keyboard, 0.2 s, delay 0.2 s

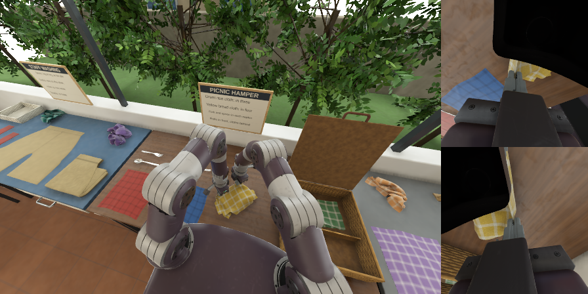R 104 795 428, -1 100 0, -50 0 87, 2. L -1 795 363, 0 100 0, 50 0 -86, 4. Base. Head 15 48. Camera 878, 0 75 67, 100 0 0

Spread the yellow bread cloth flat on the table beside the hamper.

R> a7 f15 w11 x2 L> a8 f14 w12 z2
